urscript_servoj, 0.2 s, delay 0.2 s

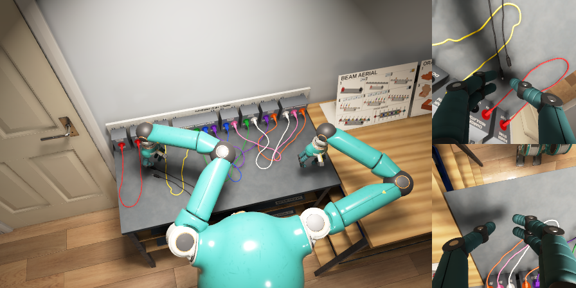R joints 121 104 -82 125 112 -92 -42, 382 -327 144, -1 2 -100, 0 100 2, 27, tips 0 -22 145, 12 22 147, -12 22 147. L joints 142 -6 111 109 -107 -88 -115, 461 341 139, 3 0 -100, -73 69 -2, 20, tips 0 18 145, 12 -18 147, -12 -20 146. Torso joints 410. Base. Camera -244 175 1384, 52 -8 -85, -11 -99 2
servoj([2.1170, 1.8083, -1.4288, 2.1733, 1.9589, -1.6019, -0.7401]) # right
rq_move(201) # right
set_thumb([0.000, -0.022, 0.145]) # right
set_index([0.012, 0.022, 0.147]) # right
set_middle([-0.012, 0.022, 0.147]) # right
servoj([2.4837, -0.1001, 1.9439, 1.9069, -1.8720, -1.5389, -2.0118]) # left
rq_move(215) # left
set_thumb([0.000, 0.018, 0.145]) # left
set_index([0.012, -0.018, 0.147]) # left
set_middle([-0.012, -0.020, 0.146]) # left
set_torso([0.410])
set_base([0.000, 0.000, 0.0000])

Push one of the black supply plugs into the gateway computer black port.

rq_move(200) # right
set_thumb([0.000, -0.023, 0.145]) # right
set_index([0.012, 0.021, 0.147]) # right
servoj([2.3963, 0.0355, 1.9253, 1.7176, -1.8216, -1.5307, -1.8544]) # left
rq_move(213) # left
set_thumb([0.000, 0.020, 0.146]) # left
set_index([0.012, -0.019, 0.147]) # left
set_middle([-0.012, -0.018, 0.146]) # left
set_base([0.000, 0.000, -0.0002])
